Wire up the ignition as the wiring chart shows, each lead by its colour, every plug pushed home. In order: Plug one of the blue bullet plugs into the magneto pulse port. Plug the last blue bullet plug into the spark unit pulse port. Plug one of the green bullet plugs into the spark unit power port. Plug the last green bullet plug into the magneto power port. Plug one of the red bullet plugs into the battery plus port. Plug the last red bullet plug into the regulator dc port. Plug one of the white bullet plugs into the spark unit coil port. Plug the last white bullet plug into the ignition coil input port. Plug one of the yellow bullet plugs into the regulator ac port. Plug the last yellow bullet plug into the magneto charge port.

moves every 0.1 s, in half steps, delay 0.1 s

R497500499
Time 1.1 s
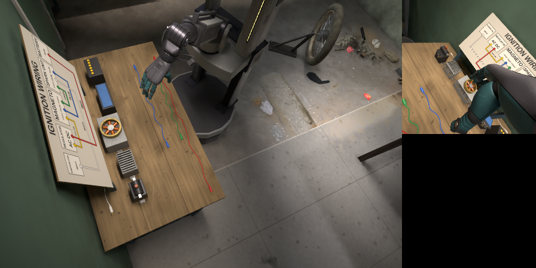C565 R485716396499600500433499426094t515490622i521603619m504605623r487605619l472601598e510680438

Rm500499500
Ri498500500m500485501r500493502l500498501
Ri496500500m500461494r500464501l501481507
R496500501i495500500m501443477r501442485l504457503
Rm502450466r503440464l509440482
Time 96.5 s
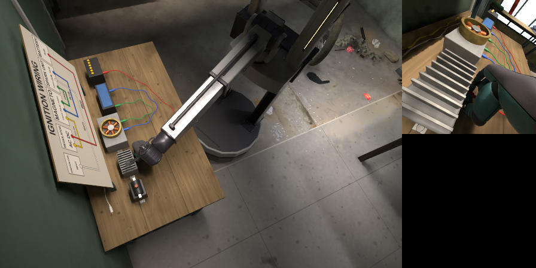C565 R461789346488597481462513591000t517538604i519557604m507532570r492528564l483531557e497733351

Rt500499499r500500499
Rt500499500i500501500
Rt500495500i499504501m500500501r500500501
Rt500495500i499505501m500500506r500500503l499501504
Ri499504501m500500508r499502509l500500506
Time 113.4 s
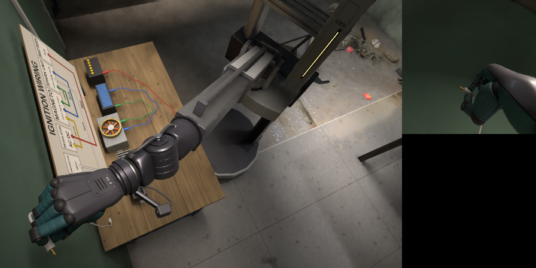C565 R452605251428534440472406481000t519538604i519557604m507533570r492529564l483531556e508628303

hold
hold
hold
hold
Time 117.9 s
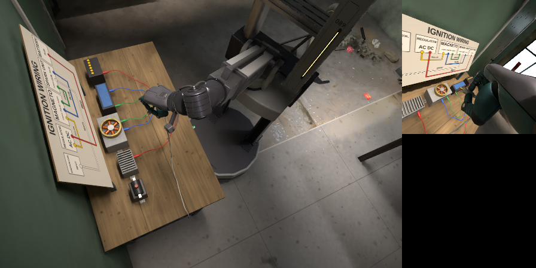C565 R481687354482598506421482559000t518538604i519557604m507533570r492529564l483531556e530655351

R467586564495514491500
R467586564495514491500
R469588565495514491500
R467586566495514491500
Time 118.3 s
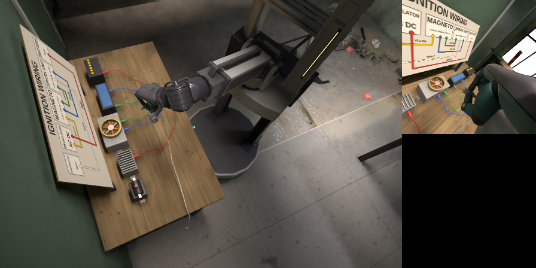C565 R474705368489599502426490567000t518538604i519557604m507533570r492529564l483531556e521668363

R467586566495514491500
R467586566493516492500
R467586566493516494500
R467586566493514494500
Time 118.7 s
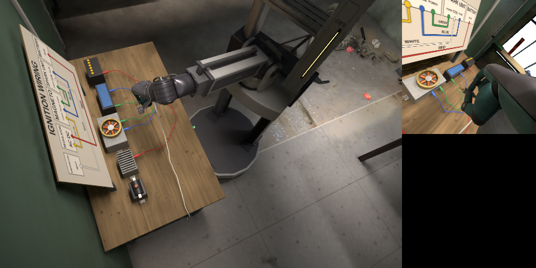C565 R468720381495600499432497574000t518538604i519557604m507533570r492529564l483531556e512680375

R467586566493514494500
R469586565493514494500
R469586565493514494500
R467586566492514495500
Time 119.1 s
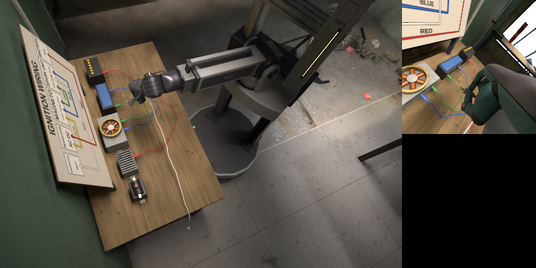C565 R461741397500600493442506581000t518538604i519557604m507533570r492529564l483531556e504693387

R467586566492514495500
R467586566492514497500
R467586566492514497500
R469586565492512497500
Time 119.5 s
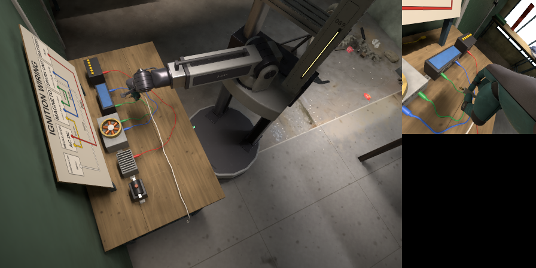C565 R454759411503599486451514586000t518538604i519557604m507533570r492529564l483531556e495706400

R470588563494512496500
R473588558495510498500
R475582548497506499500
R482572537
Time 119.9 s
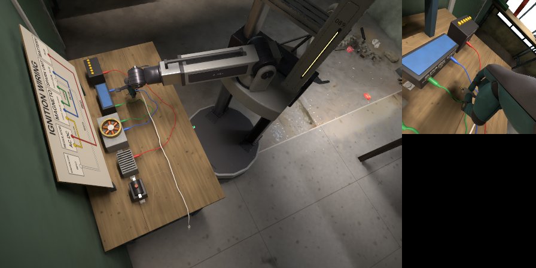C565 R448777425505598480459520589000t518538604i519557604m507533570r492529564l483531556e486719412

R488556526500502500500
R493538515
R496520506
hold
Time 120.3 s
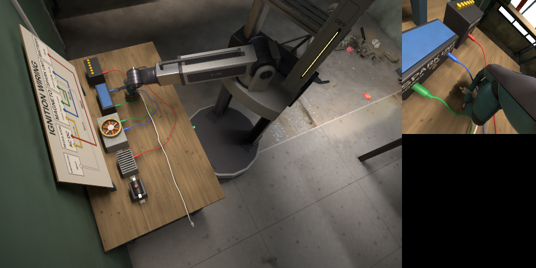C565 R445788432505598479460521589000t518538604i519557604m507533570r492529564l483531556e483729418

hold
hold
hold
hold
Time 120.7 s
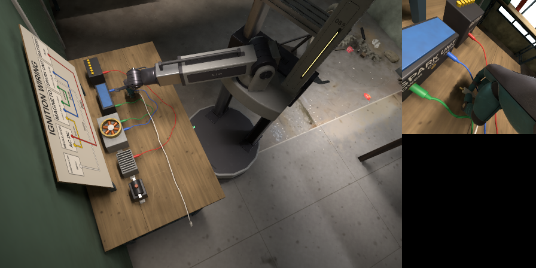C565 R445789432505598479460521589000t518538604i519557604m507533570r492529564l483531556e482729418

R499498498
hold
R499500498
hold
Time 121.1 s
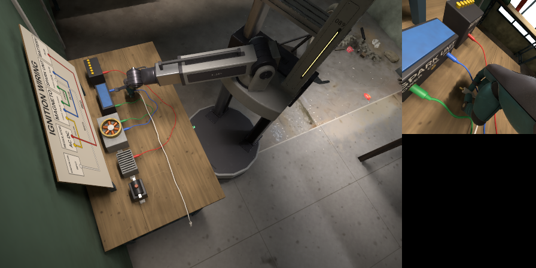C565 R445789432504598479460521589000t518538604i519557604m507533570r492529564l483531556e482729418

hold
hold
hold
R473504485502508495500
R448504475505514492500
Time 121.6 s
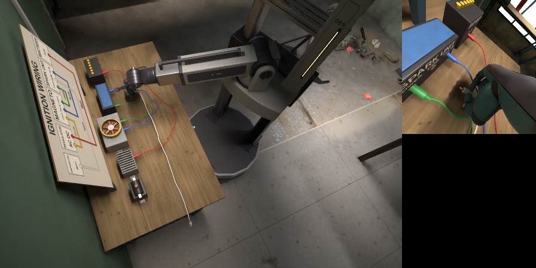C565 R445789432504598479460521589000t518538604i519557604m507533570r492529564l483531556e482729418

R440506472505514492500
R455504477503512492500
R475502486
hold
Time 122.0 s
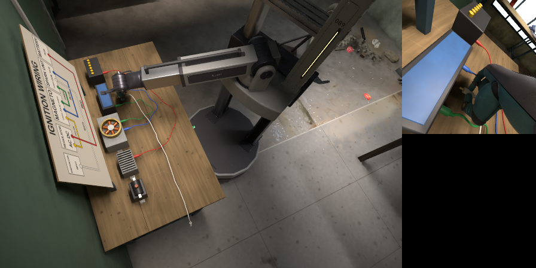C565 R435789428508598481470520593000t518538604i519557604m507533570r492529564l483531556e468730412

hold
hold
hold
hold
R489502494
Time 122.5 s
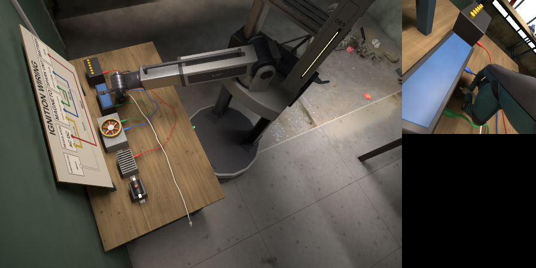C565 R434789427509598481471520593000t518538604i519557603m507533570r492529564l483531556e466730411

R479502489501500502500
R478504487
R486504490
R491502493
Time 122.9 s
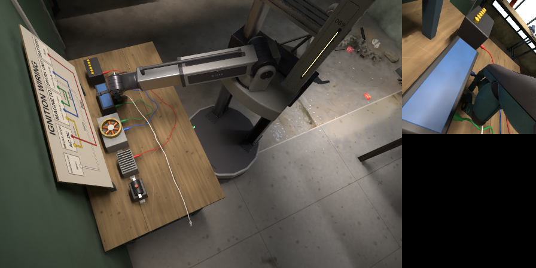C565 R430789426508598482471520593000t518538604i519557603m507533570r492529564l483531556e464730410

R493502494
R493502494
R493502494
hold
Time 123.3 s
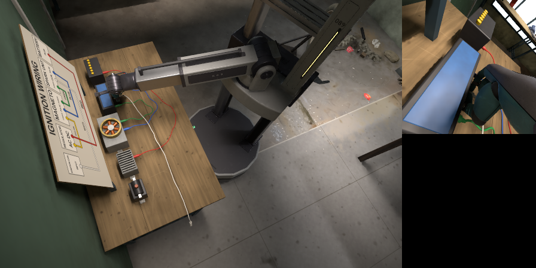C565 R429789425508598481471520594000t517538604i519557603m507533570r492529564l483531556e462730409

hold
hold
R493502494500506500500
R488502492500512500500
R485502489500514500500
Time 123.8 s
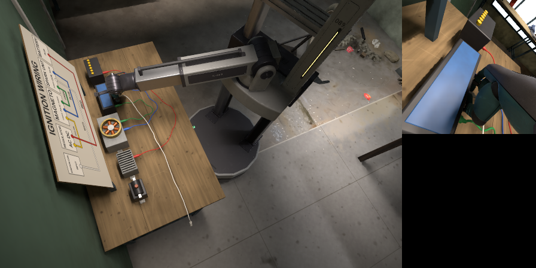C565 R428789425508598481472520594000t517538604i519557603m507533570r492529564l483531556e461730409

R485502489500514500500t504517487
R488504490
R488504490
R491504493500500500500
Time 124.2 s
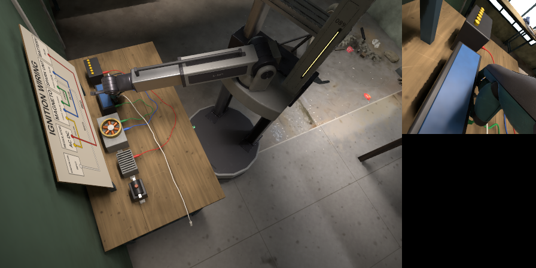C565 R426789424506598480481520596000t514538604i519557603m507533570r492529564l483531556e458730408

R493502494
hold
hold
R499502496500492500500
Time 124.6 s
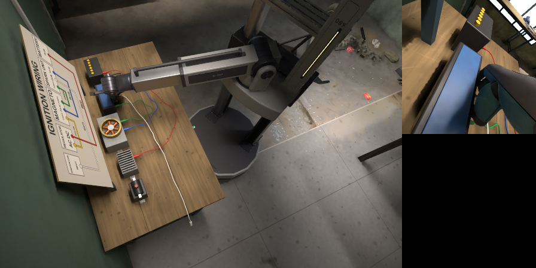C565 R426789424505598480481521596000t514538604i519557603m507533570r492529564l483531556e457730408

R503502497500486500500t507517487i503485490
R506502498502486499500
R506502498502488499500
R504502499
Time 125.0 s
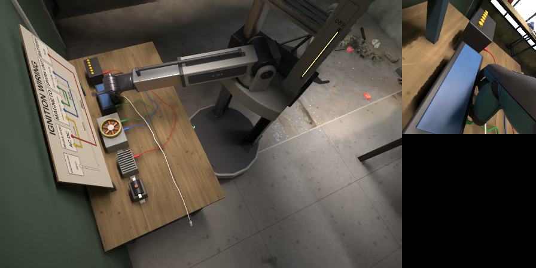C565 R426789424507598481473520594000t517538604i520557603m507533570r492529564l483531556e459730408

R502502499500496500500
R501502497
hold
Rt503514491i502489493
Rt501505497i501496498r500500499
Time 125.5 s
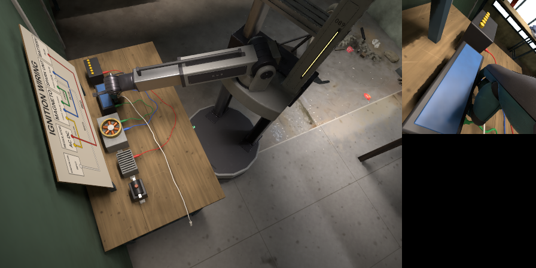C565 R427789424508598481471520593000t518538604i520557603m507533570r492529564l483531556e460730409

R499502496t500499500i500501500r500501500
Rr499500500
Rt500499500r499500500
Rt500499500i500501500r500500499
Rt500497500i499502501r500500499
Rt500494501i499504501
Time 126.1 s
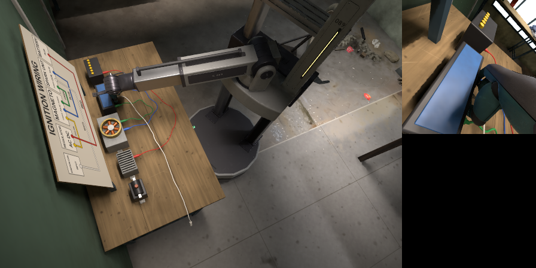C565 R426789424507598481471520593000t518536605i519559603m507533570r492529565l483531556e460730409

Ri499504501
Rt500499499m500500503r500500502l500500502
R501494497i500501500m500502508r500501507l499500505
R508482499m500502509r500501506l499501510
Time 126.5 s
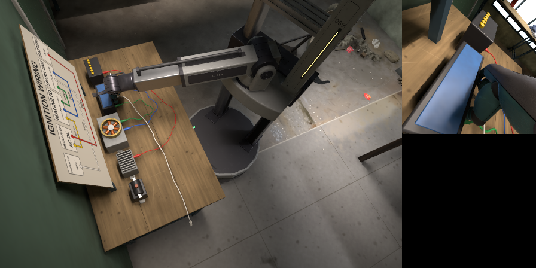C565 R426789424507598481471520593002t518531605i518563605m507533570r492529565l483531557e460730409

R529472497m500500508r499502508l500501507
R554468495500496500500m500501507r499501507l500501507
R576466480502484499500m499502507l500501502
R585468459503472501500r500501503l500501502
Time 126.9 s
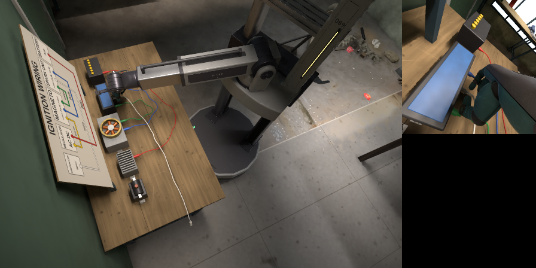C565 R430785424507598481471520593002t518532604i519563605m507534580r492530573l482532565e466725409

R579480433503466503500l500501504
R567494412501466504500m500501502
R558502401501466502500
R558504399501466502500l500500501
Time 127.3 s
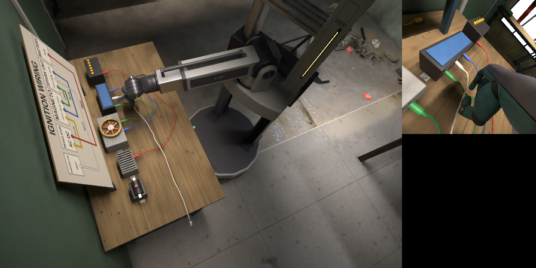C565 R447779415509598484452518586003t518532604i519563605m506536586r492532578l482532569e486721401

R558502399501466502500
R558502399501466504500
R557504397500466504500
R555504398499468503500
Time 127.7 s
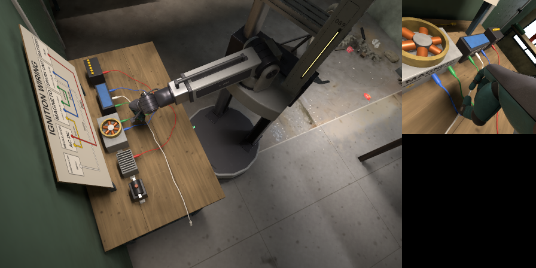C565 R461779392510599489430515570003t518532604i519563605m506536587r492532578l482532570e501722387

R550504395499468503500
R545504393499468503500
R544504391499468503500
R547504392499466503500
